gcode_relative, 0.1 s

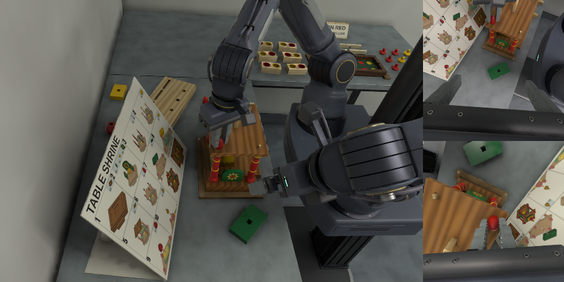R 419 59 1003, 0 0 -100, 86 50 0, 19. L 333 274 1125, 17 -50 -85, -95 -31 0, 110. Base. Camera 532 621 1587, -11 -69 -72, -99 6 10

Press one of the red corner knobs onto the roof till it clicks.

T1 G91 G1 X0.1 Y0.1 Z-1.0 A-0.1 B0.1 C0.0 S33.6
